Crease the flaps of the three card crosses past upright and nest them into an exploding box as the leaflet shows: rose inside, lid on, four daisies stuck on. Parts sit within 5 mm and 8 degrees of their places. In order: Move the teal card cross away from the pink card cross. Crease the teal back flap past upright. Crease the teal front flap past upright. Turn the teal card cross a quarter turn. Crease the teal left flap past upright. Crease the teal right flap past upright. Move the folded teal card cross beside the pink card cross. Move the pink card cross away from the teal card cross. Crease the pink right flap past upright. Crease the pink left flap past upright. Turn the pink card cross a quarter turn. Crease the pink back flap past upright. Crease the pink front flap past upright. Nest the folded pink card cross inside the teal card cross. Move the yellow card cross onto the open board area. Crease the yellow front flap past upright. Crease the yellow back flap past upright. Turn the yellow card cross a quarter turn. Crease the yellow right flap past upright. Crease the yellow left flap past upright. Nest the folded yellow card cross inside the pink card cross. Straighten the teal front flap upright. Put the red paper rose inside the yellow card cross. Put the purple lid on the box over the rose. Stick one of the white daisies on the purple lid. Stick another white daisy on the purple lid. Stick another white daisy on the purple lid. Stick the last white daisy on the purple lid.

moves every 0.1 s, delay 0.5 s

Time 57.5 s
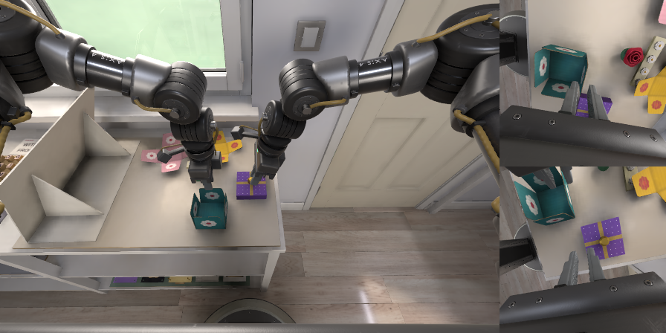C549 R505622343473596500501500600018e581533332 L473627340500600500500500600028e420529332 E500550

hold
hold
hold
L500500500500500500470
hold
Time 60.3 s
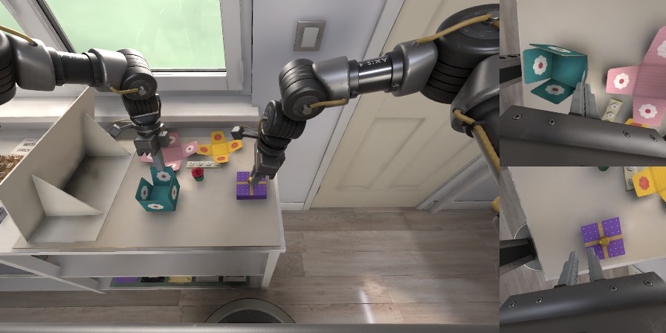C549 R505622343473596500501500600018e581533331 L431628359500597474500526597000e405532328 E500550

hold
L500500500500500500518
hold
hold
hold
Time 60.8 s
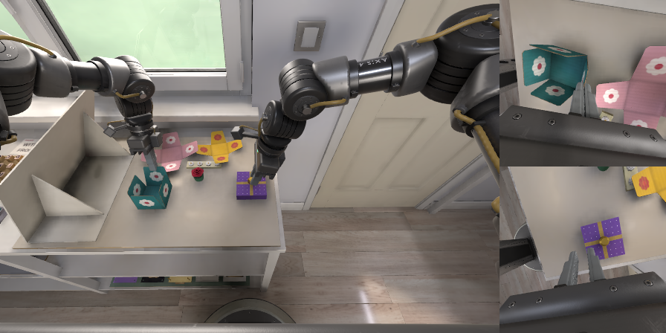C549 R505622343473596500501500600018e581533331 L424633362500596471500529596000e407536330 E500550

L500494501501500500500
L500483505502500500500
L500478506506500500500
L500481505512500501500
L500484504517500500500
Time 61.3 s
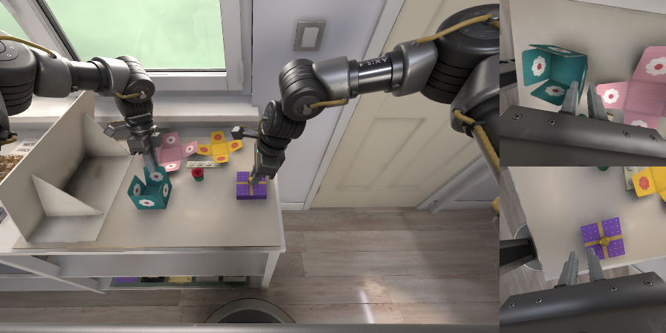C549 R505622343473596500501500600018e581533331 L424633362500596471500529596018e407536330 E500550

L500485505519500500500e463491480
L500488504515500500500
L500494503
hold
hold
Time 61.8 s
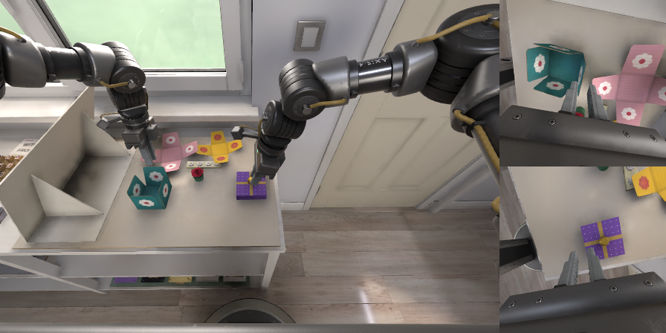C549 R505622343473596500501500600018e581533331 L424625365499599483500517599018e402530326 E500550

hold
R503500505 L493500507500497500540
R507500510 L486500516500494500540
R509500513 L480500526500492500540
R509500512 L476502532500490500540
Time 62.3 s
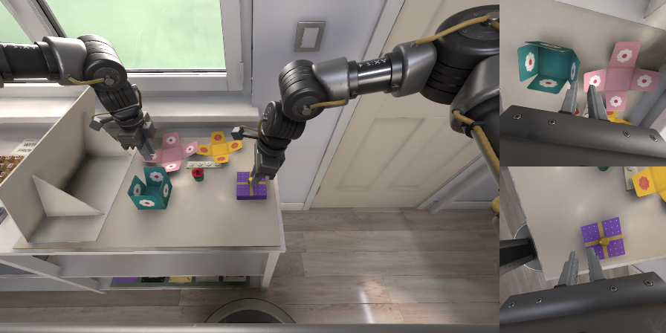C549 R505622343473596500501500600018e581533331 L424622366500600500500500600018e391528320 E500550

R505500507 L474508533500490500540
R502500502 L474515531500491500534
L479525526501493500500e517530514
L485531520501495500500
L490531513
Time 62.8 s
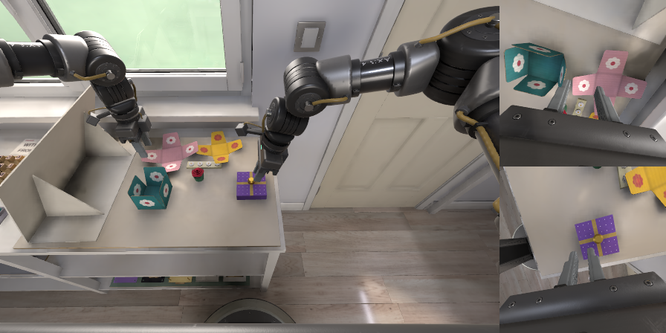C549 R508622347473596500501500600018e583534331 L417622376500600500489500599058e394530323 E500550

L494523508501498501500e509526505
L497513503e504517502
Le500505500
L499500500500500500500
hold
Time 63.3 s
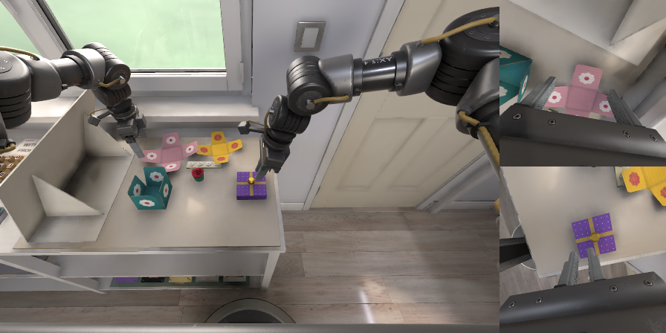C549 R509622348473596500501500600018e584534331 L407634389501600500478500597092e403544329 E500550

hold
hold
hold
L501507500
L501516500
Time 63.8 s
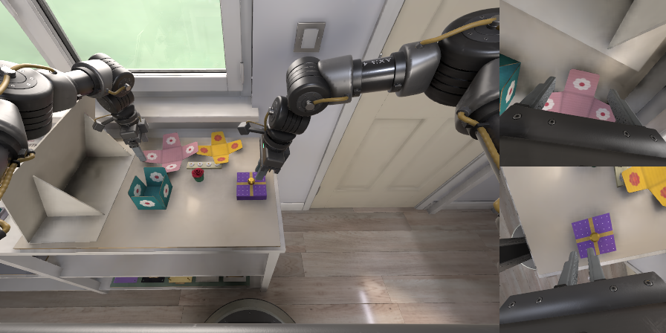C549 R509623348473596500501500600018e583534331 L406638390500600500477500597092e404549330 E500550

L501520500
L500518500
L500516500
L500514499
L501508500
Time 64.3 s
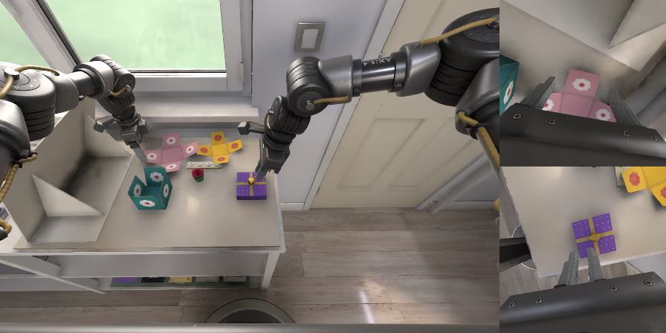C549 R509623348473596500501500600018e583534331 L406641390500600500476500597092e405552331 E500550

L500503500
hold
hold
L500500500500500500471
hold
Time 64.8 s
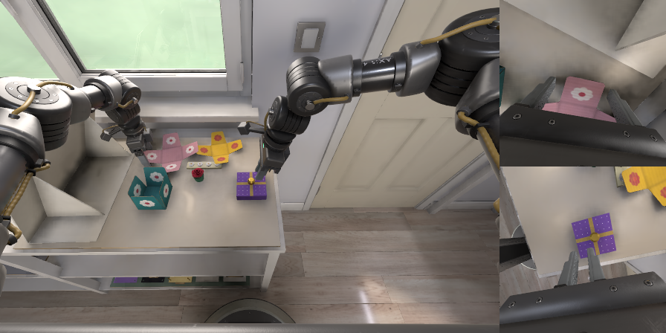C549 R509623348473596500501500600018e583534331 L406649390500600500477500597092e407557331 E500550

hold
hold
hold
hold
L500499500
L500499500500500500496
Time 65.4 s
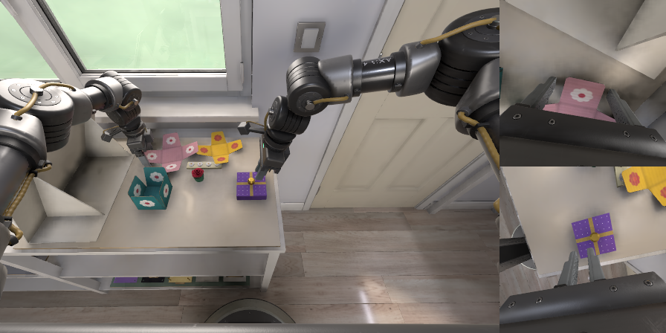C549 R509623348473596500501500600018e583534331 L406650390500600500477500597084e407557331 E500550

L500497500
L501487499
L502474498
L504461495
L507455491
L514457482500501500500e479464488
L522466473499503500500e477468485
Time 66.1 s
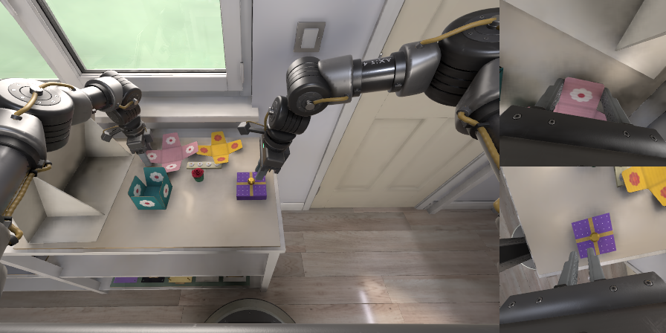C549 R509623348473596500501500600018e583534331 L406649390500600500477500597065e407557331 E500550

L528480465499504500500
L532491461499504499500
L534498460499505499500e486490490
L534500460499505499500e493488493
L534501458499505500500e497491496
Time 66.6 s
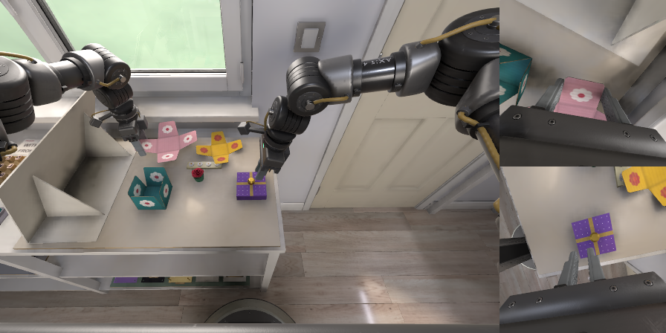C549 R509623348473596500501500600018e583534331 L410630386500600501477499597065e399542327 E500550

L535501459500505500500e500496499
L535501459499505499500
L534501459499505499500
L534502459499505500500
L533504460499505500500
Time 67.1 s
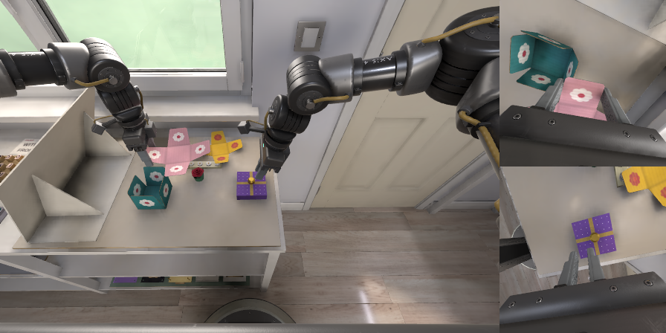C549 R509622348473596500501500600018e584534331 L427624364500600500486499599065e389532321 E500550

L532513462499504500500
R499501499 L527524467499503500500e521514514
R495504493500500501500 L520536477e520523514
R490509486500500502500 L511542487500501499500e512531510
R484514478500500504500 L505537493
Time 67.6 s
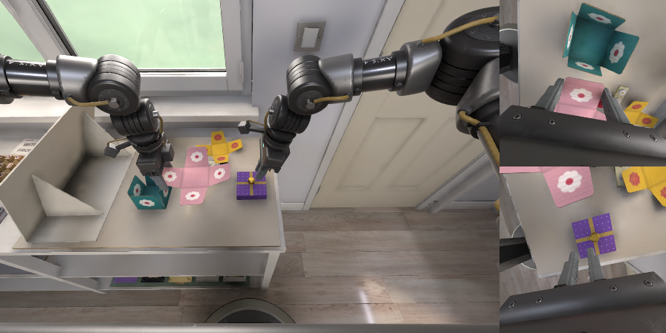C549 R509622348473596500501500600018e584534331 L445624342500600501495499600065e393532323 E500550

R480517473500500505500 L502527496
R479518470500500505500 L501520498
R481518471500500504500 L501515499
R484515476500500503500 L501509500
R488510483500500503500
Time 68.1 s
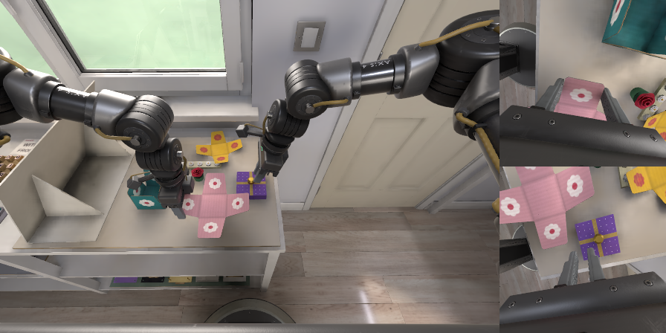C549 R506624344471596500501500600018e582537332 L455640329500600500499500600065e402544329 E500550

R494505491
R498502496e497499500
hold
hold
L499500500500501500512
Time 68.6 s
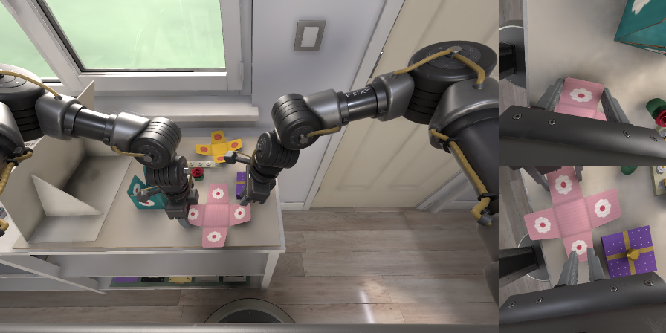C549 R497633331464593500501500600018e579545334 L456648329500600500499500600065e403550330 E500550

L500500500
L500500500500500500500
hold
R498501500 L499498499
R490507500500499501500 L492491499500500499500
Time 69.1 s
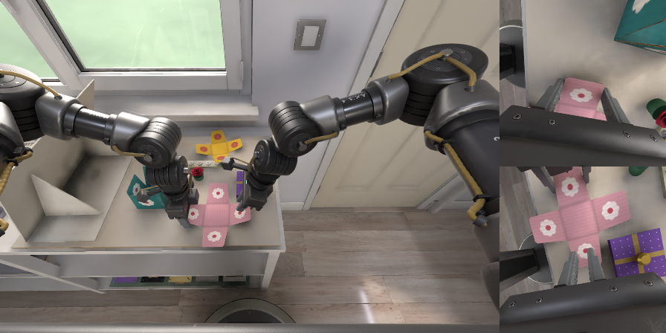C549 R495633328463593501501500600018e578545334 L456648329500600500499500600065e403550330 E500550

R481514500 L484485499500500497500
R473520500500499502500 L478488499500499491500
R470521500500498502500 L478496499500498488500
R476520500 L484500499500499491500e464503478
R487517501501500501500
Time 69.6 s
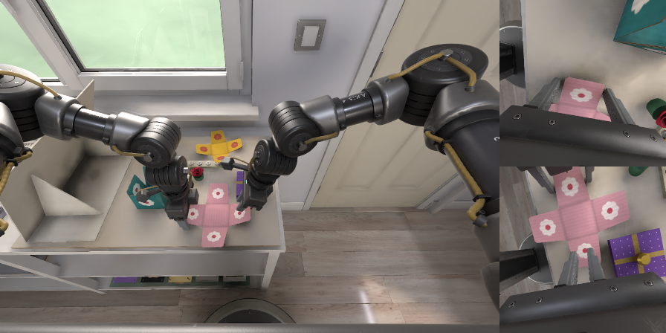C549 R494634329463593500501500600018e576547334 L455647328500600500500500600077e400549329 E500550

R496515501
R500513500500500501500
R500508499
R499503500
R499503500
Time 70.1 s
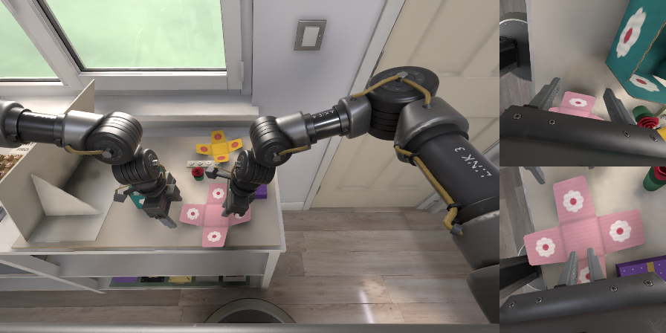C549 R482644329461592499498500600018e567557335 L447644328514599500498500600077e384548319 E500550

hold
hold
hold
L499502500500500500460
L499504501500500500460
